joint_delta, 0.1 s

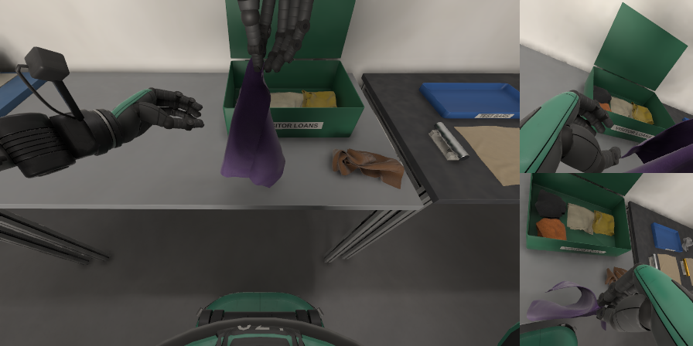R joints 146 14 -109 91 115 -97 102, 435 0 343, -26 7 -96, 77 -59 -25, 0, tips 15 43 125, 24 52 126, 4 50 125, -13 47 122, -28 49 109. L joints 77 89 -81 140 31 -21 128, 459 127 228, 24 -87 -43, -97 -26 -1, 28, tips 15 -25 124, 21 -68 125, 4 -68 125, -13 -69 122, -28 -71 109. Torso joints 232. Base. Head 0 46. Camera 139 0 474, 59 0 -81, 0 -100 0

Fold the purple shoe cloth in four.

R502490496489513485542500t501516494i497488495m501497498r500501500l500501500 L492495502517432466573499t500500500i500500500m500500500r500500500l500499500 B500500500 E500499
